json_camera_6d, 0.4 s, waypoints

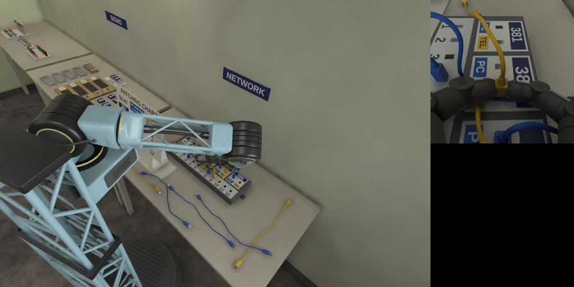R -82 45 1389, -65 -14 74, 72 -42 55, 8, tips 0 -18 157, 30 95 176, 0 13 159, -30 95 176. Base. Camera 1050, 6 -72 -69
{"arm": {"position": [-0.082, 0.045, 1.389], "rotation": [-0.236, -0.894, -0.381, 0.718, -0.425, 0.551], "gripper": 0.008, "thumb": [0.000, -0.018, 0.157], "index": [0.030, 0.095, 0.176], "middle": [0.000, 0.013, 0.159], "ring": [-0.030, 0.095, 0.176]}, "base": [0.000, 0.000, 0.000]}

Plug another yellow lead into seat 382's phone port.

{"arm": {"position": [-0.081, 0.045, 1.390], "rotation": [-0.234, -0.895, -0.380, 0.718, -0.423, 0.552], "gripper": 0.000, "thumb": [0.000, -0.003, 0.149], "index": [0.030, 0.095, 0.176], "middle": [0.000, -0.010, 0.143], "ring": [-0.030, 0.094, 0.176]}, "base": [0.000, 0.000, 0.000]}
